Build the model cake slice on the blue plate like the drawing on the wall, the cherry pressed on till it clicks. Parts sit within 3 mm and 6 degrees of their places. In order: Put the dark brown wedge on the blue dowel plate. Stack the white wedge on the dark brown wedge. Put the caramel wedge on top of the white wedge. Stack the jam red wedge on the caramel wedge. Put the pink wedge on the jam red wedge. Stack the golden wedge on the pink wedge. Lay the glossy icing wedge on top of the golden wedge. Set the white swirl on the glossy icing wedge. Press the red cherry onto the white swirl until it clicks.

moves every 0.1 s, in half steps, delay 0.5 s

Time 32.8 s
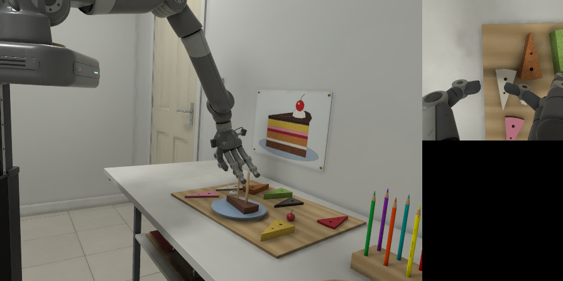C509 R525578546521597513553500415045t500465658i530624657m500533660r470620661e462433501

hold
hold
hold
hold
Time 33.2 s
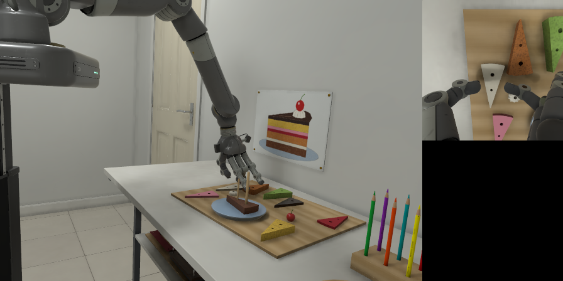C509 R527583539518598508553497415045t500465658i530624657m500533660r470618662e466436498

R502510501499500502500
R503522502499502502500
R503530502
R503530502
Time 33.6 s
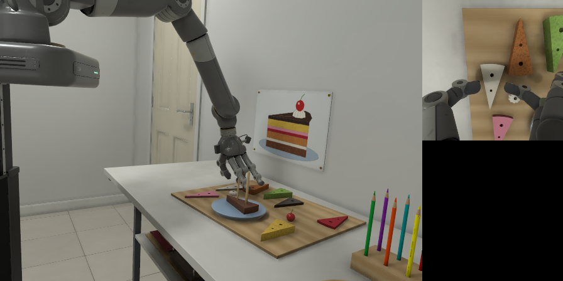C509 R527583539518598508553497415045t500465658i530624657m500533660r470624658e466436498

R500522500
R500512500
R500504500
hold
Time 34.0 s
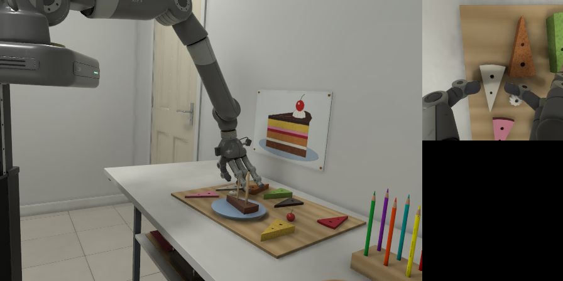C509 R527586539517598508552497415045t500465658i530624657m500533660r470624657e467439499

hold
hold
hold
Rt500503500m500495500
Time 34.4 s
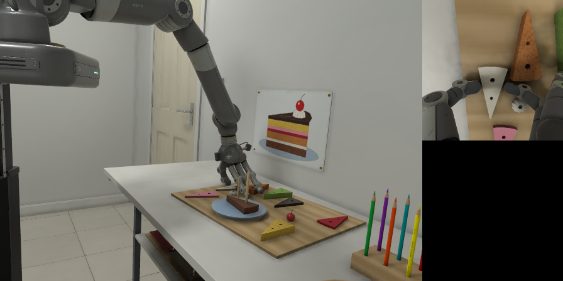C509 R527591539517598508552497415045t500465658i530624657m500533660r470624657e467444499

hold
Rt500505500m500495500
Rt500506500m500495500
Rm500495500
Rt500502499m500496498
Rt500506497i500497503m500488495r500497503
Rt500510495i500493506m500481491r500493506
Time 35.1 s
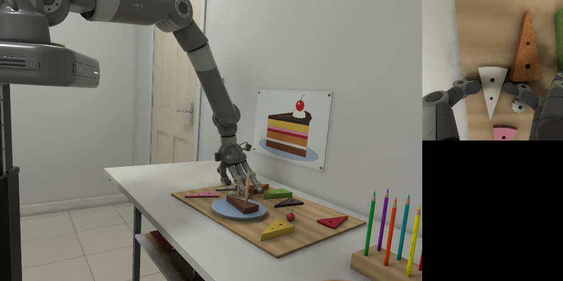C509 R527591539517598508552497415040t500466658i530624657m500530660r470624657e467444499

Rt500512494i500490508m500480490r500491508
Rt500513494m500479490r500492507
Ri500492506r500492506
Ri500492505r500491506
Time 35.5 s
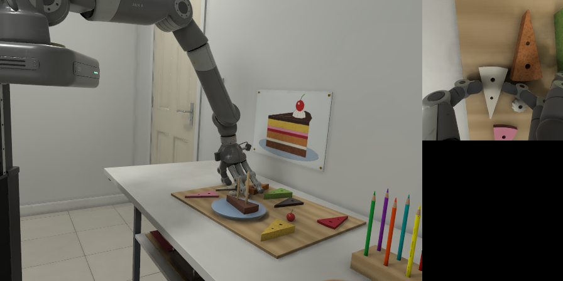C509 R527590539517598508552497415037t500468659i530624657m500528661r470624657e467443499

Ri500492505r500491506
R499496502502502501500i500492505
R499484502502504501500i500492505r500492505
R499466497502512501500i500492505r500492505
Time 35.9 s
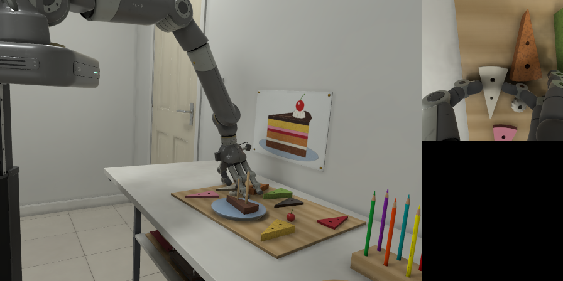C509 R527590539517598507552497415037t500468659i530615665m500528660r470618663e467444499

R500446491502522501500i500494503r500492505
R501432482502532501500r500492505
R501426469500542500500r500492504
R502428455500546500500i500498501
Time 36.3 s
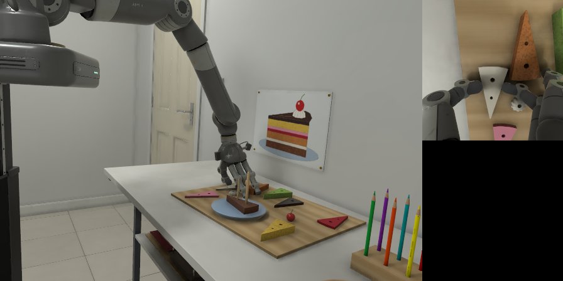C509 R527590539518598507552497414036t500468659i530606671m500528660r470612667e467443500

R502432442500550500500
R504440431499552502500i500497501r500496502
R505448425499550502500
R503458420499550502500e487460486
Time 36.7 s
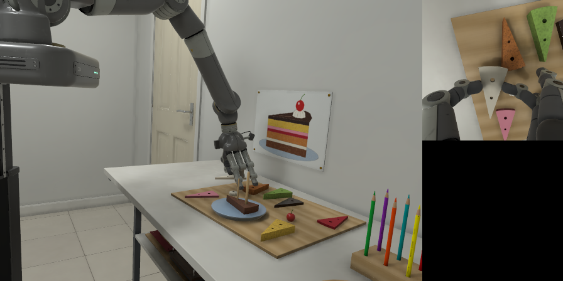C509 R527577536518598505534498406036t500468659i530598675m500528660r470602673e463434500

R505462413500552500500e493464484
R506466407500552500500e494470485
R505470404497552501500e496476486
R504476406497550501500e500482488
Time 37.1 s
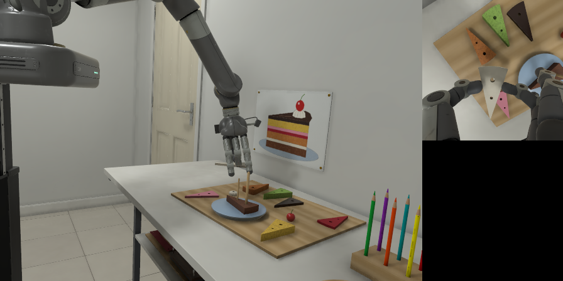C509 R528563523519598498496499400036t500468659i530596676m500528660r470597675e457421500

R505480409499548502500
R504486415500546500500
R505496425500540500500
R503506445499530502500
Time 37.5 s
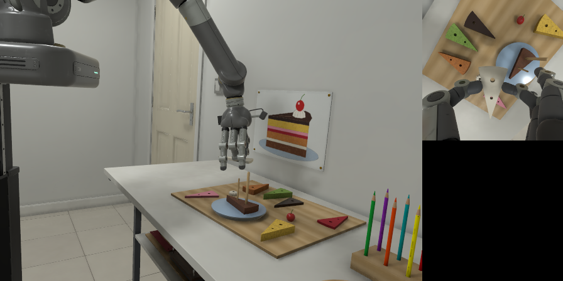C509 R528555503517598492458499409036t500468659i530595676m500528660r470595677e455412496

R502516463497520501500
R501518478498510499500
R500514491498504499500
R501508498
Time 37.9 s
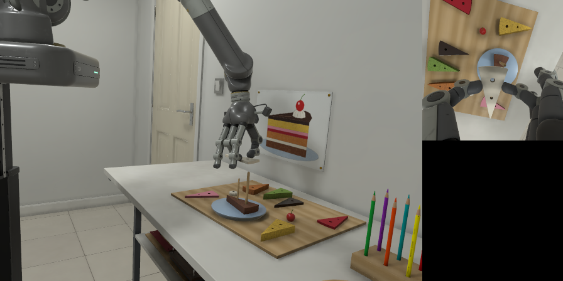C509 R529551484512598487429500430036t500468659i530595676m500528660r470595677e456408493

hold
R500500500500500500500
hold
hold
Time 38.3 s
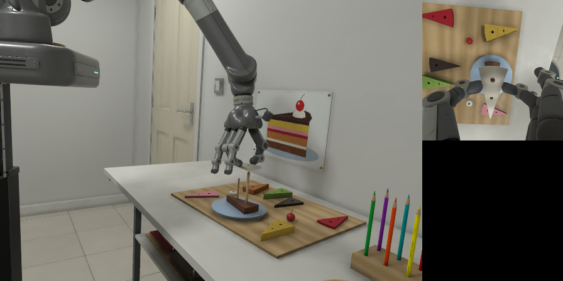C509 R529554477510598485420499440036t500468659i530595676m500528660r470595677e459411492

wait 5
R500502500502500501500
R500506500503500502500
R501510498
R501512498
R500510500
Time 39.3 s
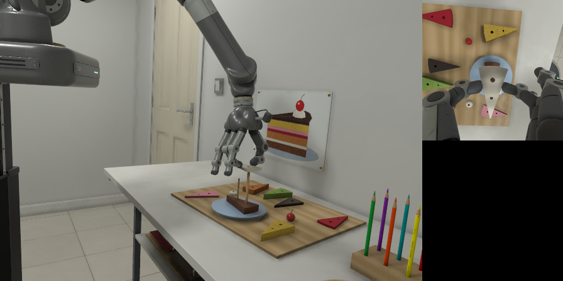C509 R529555477510598484420499440036t500468659i530595676m500528660r470595677e459412493

R500510500
R500510500
R500510500
R500510500
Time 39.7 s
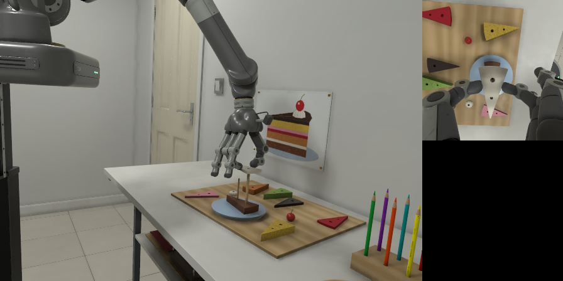C509 R530557476509599485420499440036t500468659i530595676m500528660r470595677e460412491

R500512500
R500512500
R500510500
R500510500
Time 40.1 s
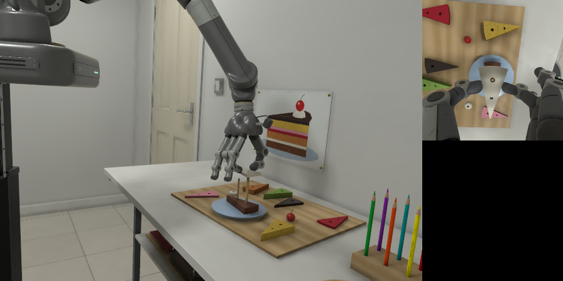C509 R530559477509599485420499440036t500468659i530595676m500528660r470595677e461414492

R501510498
R501510498
R500510500
R498512499
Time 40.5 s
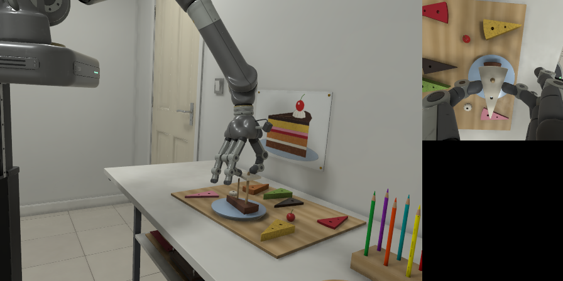C509 R530562477509599485420499440036t500468659i530595676m500528660r470595677e462415492

R500512500
R500510500
R500510500
R500510500
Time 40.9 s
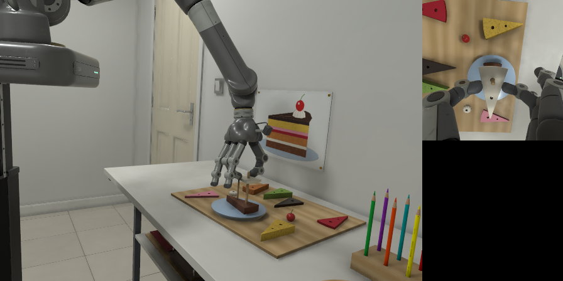C509 R530564477509599485420499440036t500468659i530595676m500528660r470595677e463417492

R500510500
R500510500
R500512500
R500512500
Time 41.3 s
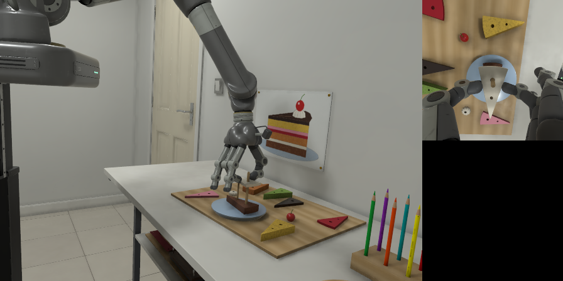C509 R530566477509599485420499440036t500468659i530595676m500528660r470595677e464419492

R500510500
R500510500
R500510500
R500510500
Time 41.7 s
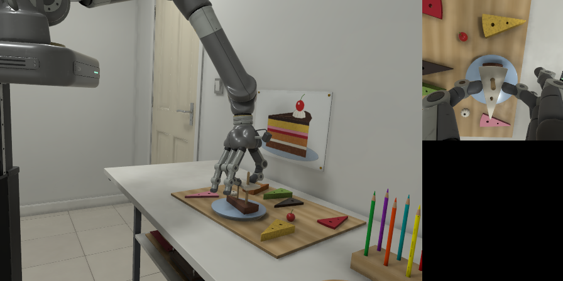C509 R530568477509599485420499440036t500468659i530595676m500528660r470595677e465421493

R500510500
R501512498
R501512498
R500496500
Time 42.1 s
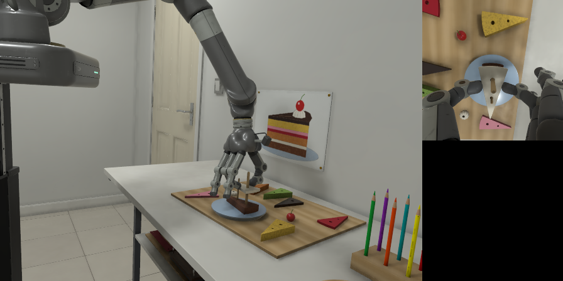C509 R530571477509599486420499440036t500468659i530595676m500528660r470595677e466423493

hold
hold
hold
hold
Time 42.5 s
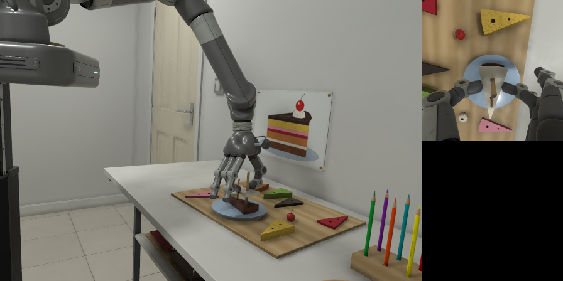C509 R530574476509599485420499440036t500468659i530595676m500528660r470595677e467424493

hold
R500498500502500501500
R498500499506502506500
R499500497508502507500
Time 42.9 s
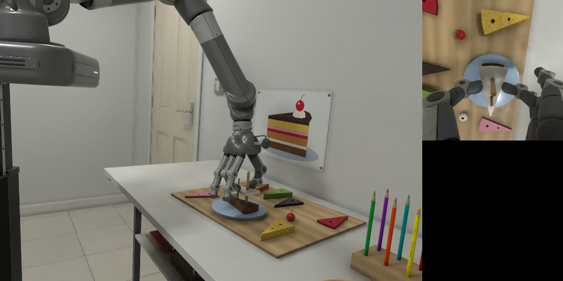C509 R530573477509599486420499440036t500468659i530595676m500528660r470595677e466424493

hold
hold
R499504502
R500508500
R500510500
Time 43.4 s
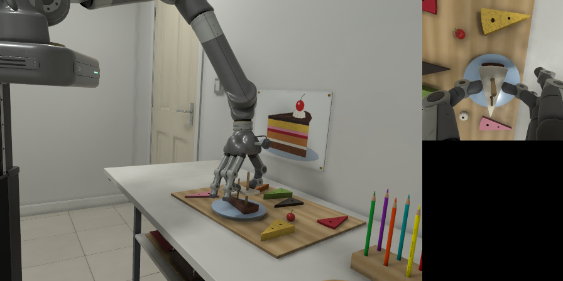C509 R530573477508599487419499441036t500468659i530595676m500528660r470595677e468423491

R500510500
R500510500
R500510500
R500510500
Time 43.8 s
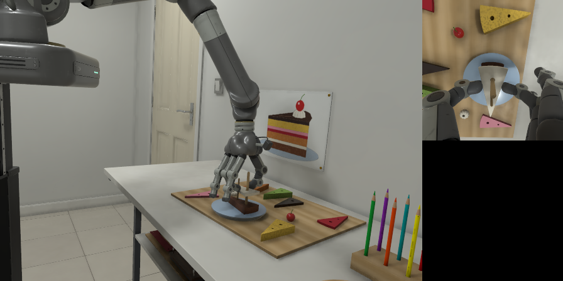C509 R529573477506599489419499441036t500468659i530595676m500528660r470595677e469423489

R500510500
R500510500
R498510499
R498510499
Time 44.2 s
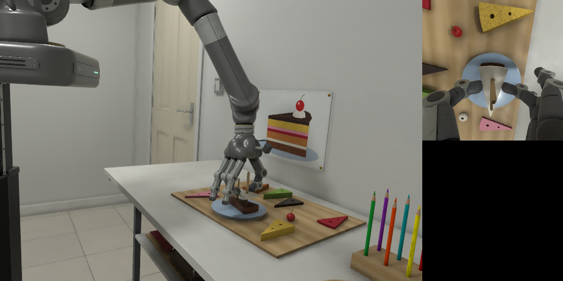C509 R529575477506599489419498441036t500468659i530595676m500528660r470595677e470425489

R500508500
R500508500
R500510500
R500510500
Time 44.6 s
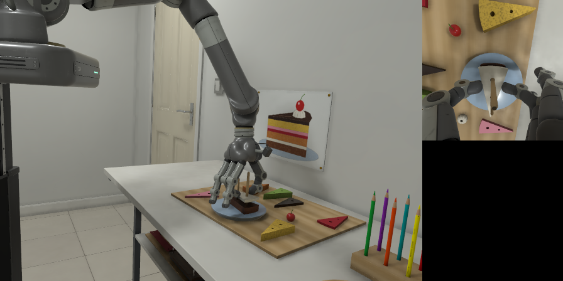C509 R530578477506599489419499441036t500468659i530595676m500528660r470595677e471427490

R500508500
R500504500
hold
hold
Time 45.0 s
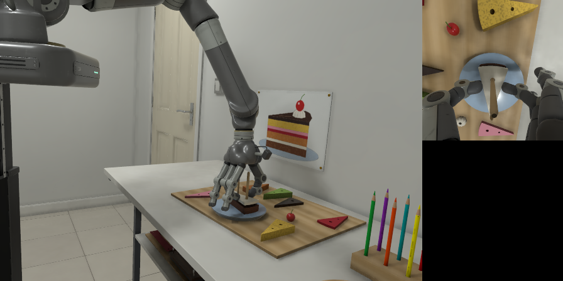C509 R529580477506599489419499441036t500468659i530595676m500528660r470595677e471428490

hold
hold
Rt500511495m500481493r500501499
Rt500505503i500507497m500494506r500507496
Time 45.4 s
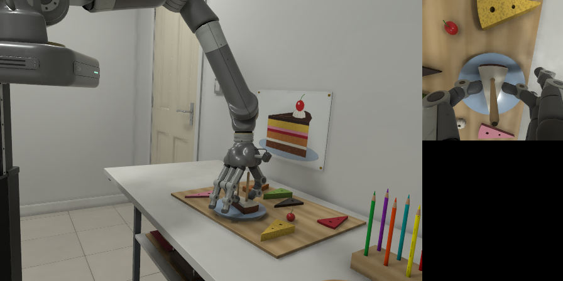C509 R529581477506599489419499441036t500468659i530595676m500528660r470595677e472430490

Rt500475520i500516491m500522520r500517491
Rt500450520i500524485m500548520r500524486
Rt500442512i500522485m500561510r500520487
Ri500515489r500513490
Ri500508494r500508493
Rt500490497
Rm500502499
R500496500t500505499m500494499
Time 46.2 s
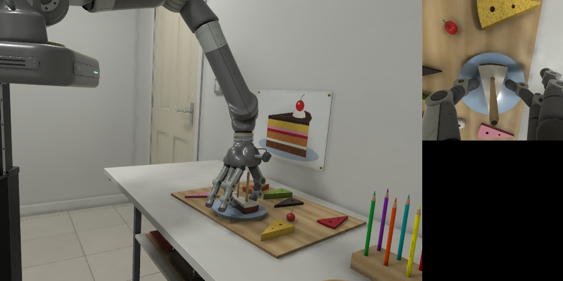C509 R529582477506599489419498441073t500451676i530609669m500547679r470610669e472430490

R500486500500498500500t500511500m500488500
R500474500498494499500t500511500
R500458500497488498500t500510499m500489499
R498444503495480497500t500508499m500490499
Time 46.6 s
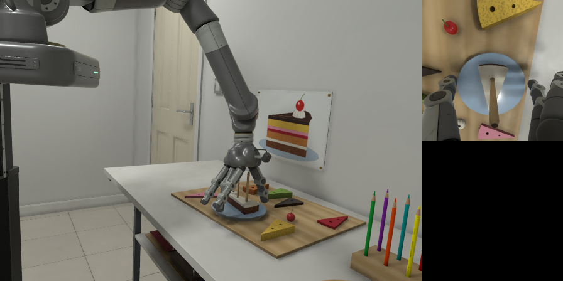C509 R529582477506599489419499441152t500409677i530624658m500590679r470623658e472430490

R501430507494472494500t500507500m500489500
R503422511494466494500t500506500m500488500
R505420516492460493500t500507500m500487500
R504428523491458491500t500507500m500488500
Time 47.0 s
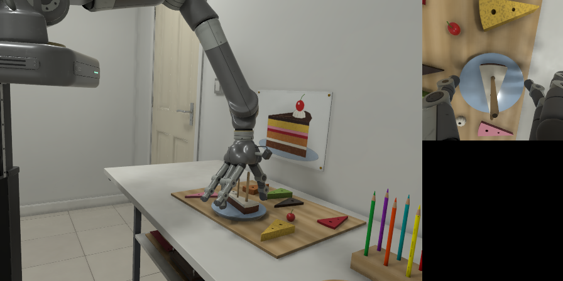C509 R530579477507599489421499439139t500417676i530624658m500579679r470624657e471427490

R505440532492456489500t500508500m500488500
R509454537494456490500t500508499m500488500
R512468541494458490500t500509500m500488500
R512482548495458488500t500509500m500488500
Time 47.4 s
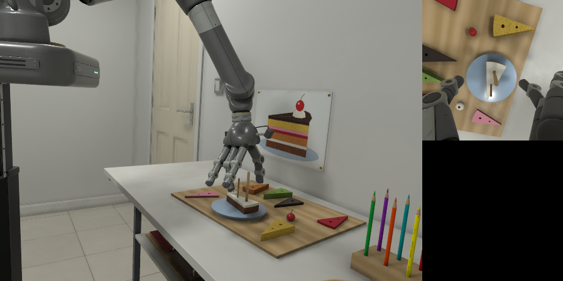C509 R530564478513598487434499424118t500426676i530623658m500567678r470625657e464415490

R513496555498456487500t500510500m500490500
R515510559500456488500t500510500m500495500
R518522563500458488500t500510500m500496500
R518534567501458487500t500510500
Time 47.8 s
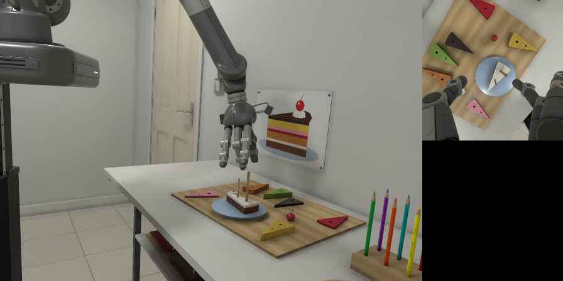C509 R531550485524596488463498407095t500434676i530623658m500552678r470625657e455405490

R518544574502456488500t500511500
R521550573504456489500t500501500m500497500
R522554572507456488500t500506499i500499501m500489498r500497503
R520556571507458488500t500505500i500501499m500500499r500500499
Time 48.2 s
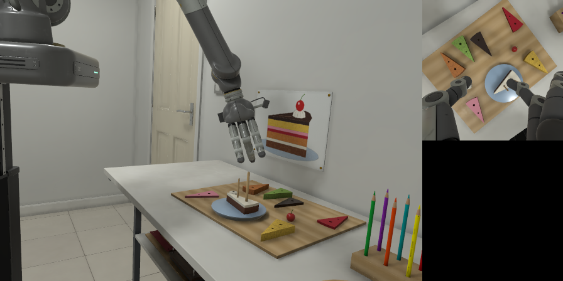C509 R535549497536593496495497400073t500444676i530623658m500540678r470625657e454404490

R519558568506460490500t500505500m500502500
R517556560507466492500t500504500r500501499e549562482
R514552544507474492500i500502498m500503501r500505496e541558484
R509544530506480494500r500505496e534550484
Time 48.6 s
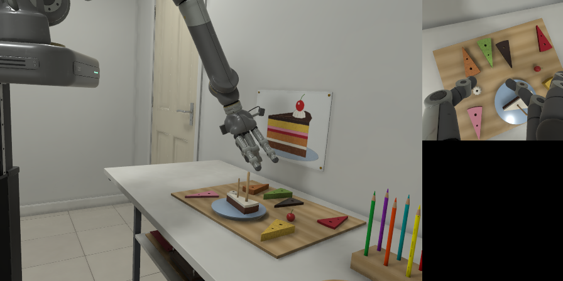C509 R540558513543590509528496404061t500454676i530623658m500538678r470625657e461411490

R505534516504488497500r500503497
R502524508i500503497
R501516503
R499508502
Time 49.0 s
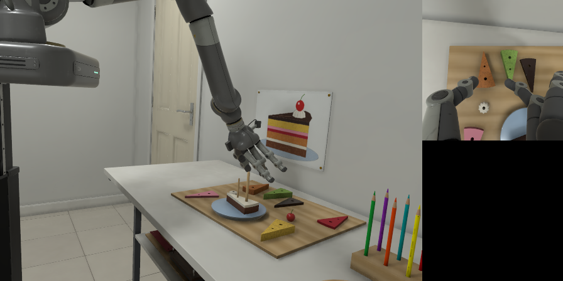C509 R544570528544586525555496416056t500458676i530623659m500537678r470621661e471424487

Rr500503497
hold
R501500498
R501500498500498500500r500504496
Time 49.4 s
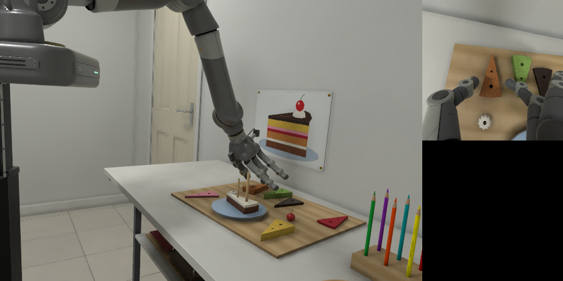C509 R545578533544584531563496422056t500459676i530622659m500538678r470623658e476432486

hold
hold
R500510500
R500522500501500498500
R501528498
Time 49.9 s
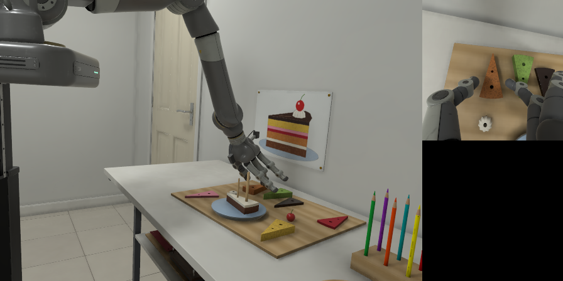C509 R545579533544584532563497422056t500459676i530622659m500538678r470622659e476433486

R500526500
R498520499
R498512499
R500506500
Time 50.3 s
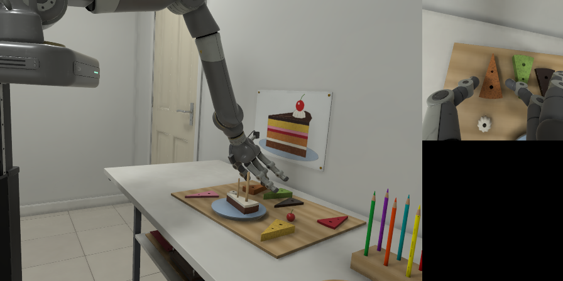C509 R545580533543584532563497423056t500459676i530622659m500538678r470622659e477434485

hold
hold
hold
hold
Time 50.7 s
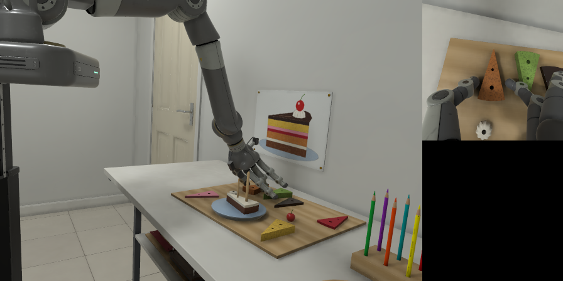C509 R545585533544584532563496423056t500459676i530622659m500538678r470622659e478439486

Rt500505500i500502498m500495500r500503498
hold
Rm500495500
Rt500505500i500503497m500495500
Rt500505500m500495500
Rt500505500m500495500
Rt500505500m500495500
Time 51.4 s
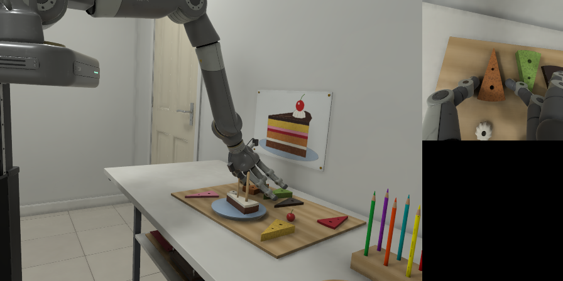C509 R545586533544584532563496423055t500460676i530622659m500537678r470623659e478440486

Rt500502499m500497499
Rt500507498i500501499m500489497r500496504
Rt500512497i500497502m500482494r500493506
Rt500513496i500494505m500479493r500493506
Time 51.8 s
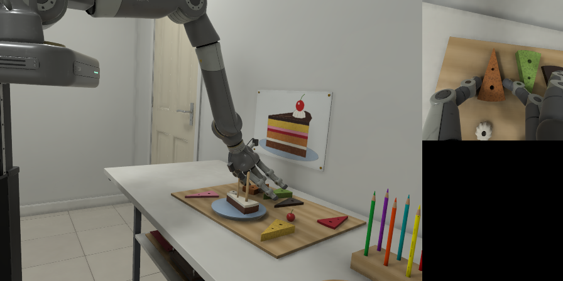C509 R545586533544584532563496423043t500465676i530621660m500531678r470624657e478440486

Rt500514496i500493505m500479493r500492506
Ri500495504r500492506
Ri500496503r500492506
Ri500494504r500492505
R500492500500498500500i500497502r500492505
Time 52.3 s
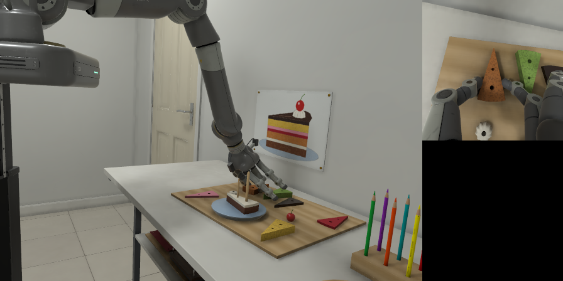C509 R545586533544584532563496423038t500467676i530619662m500528678r470622659e478440486

R501480498500496500500r500492505
R500464496500488500500i500499501r500492505
R499448490500478500500
R498438483502470501500
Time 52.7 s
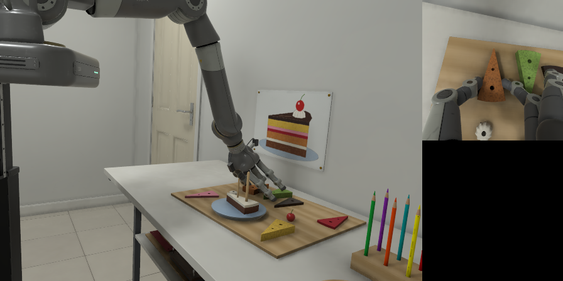C509 R545586533544584532563496423037t500468675i530611668m500528678r470613667e478440486

R497438473501464503500i500501500r500498501
R495442468501462503500
R493450467502462501500
R492458466502466501500
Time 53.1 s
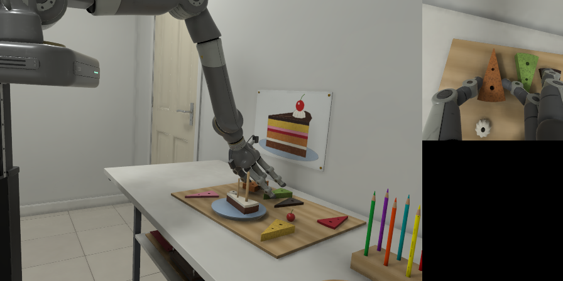C509 R545582532543584534567496426037t500468675i530608670m500528678r470603673e479436483

R493462464502468501500
R493464459502468501500
R492468452502466501500
R490468449502464501500
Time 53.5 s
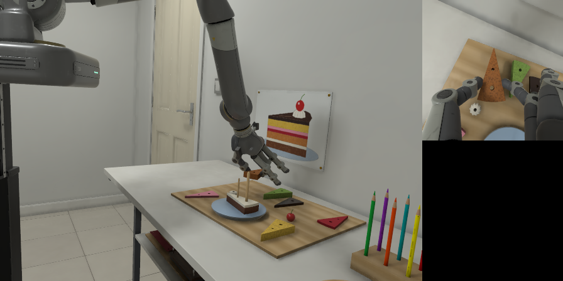C509 R544569528533584543583496444037t500468675i530607671m500528678r470599675e487426460

R488468443502460501500
R485466432502454501500
R483466420501450503500
R481470414501448503500
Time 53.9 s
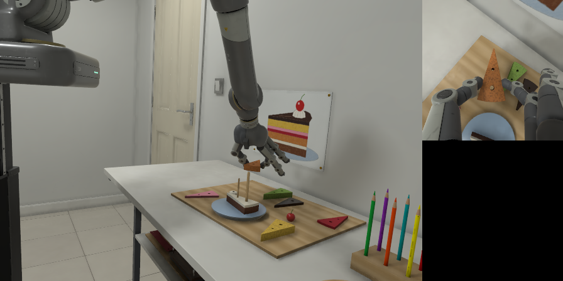C509 R542561520522584550594496466037t500468675i530607671m500528678r470599675e493427432

R480474416502446501500
R480478416502446501500
R480486420501450503500
R483496431501458503500
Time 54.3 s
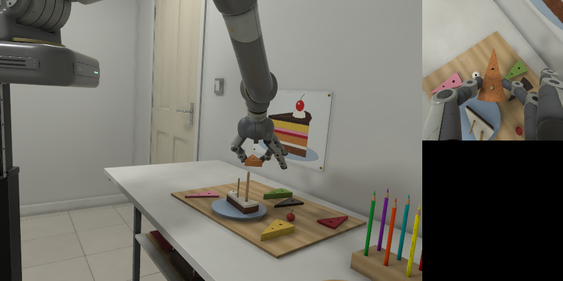C509 R540555510509584554599496491037t500468675i530607671m500528678r470599675e491438402

R487504449501466503500
R490516465499476502500
R494520478499486502500
R497516489499494502500
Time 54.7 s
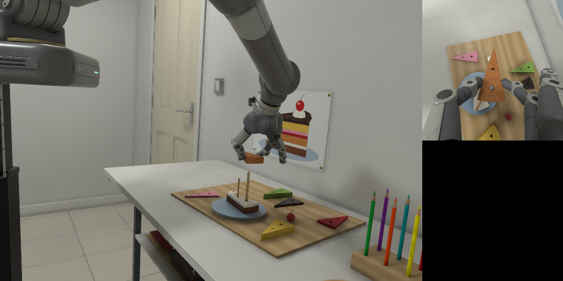C509 R534548489485584553594495534037t500468675i530607671m500528678r470599675e486444387

R497510496
R498504499
hold
hold
